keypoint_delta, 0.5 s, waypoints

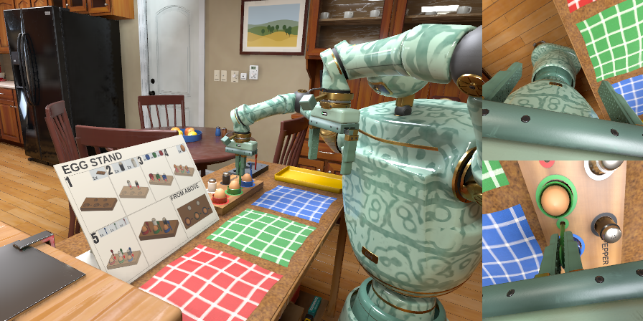R 12 372 1141, 0 100 0, -88 0 48, 7. L 203 189 681, 0 100 0, -37 0 93, 110. Base. Camera 1252, 1 28 96, 100 -4 0

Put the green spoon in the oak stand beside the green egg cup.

R500514501496500502504500498 L500500500500500500500500500 B500500501
